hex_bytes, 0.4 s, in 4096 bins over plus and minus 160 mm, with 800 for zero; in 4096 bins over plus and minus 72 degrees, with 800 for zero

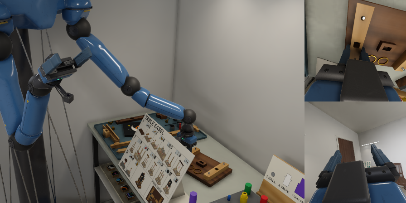R -212 243 858, 62 -59 -51, -64 0 -77, 94. L 198 899 1394, -1 100 0, 69 1 -73, 31. Base. Camera 943, 1 40 92, 100 -3 0

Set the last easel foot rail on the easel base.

800800800800800800000803801829800800800FFF800800800
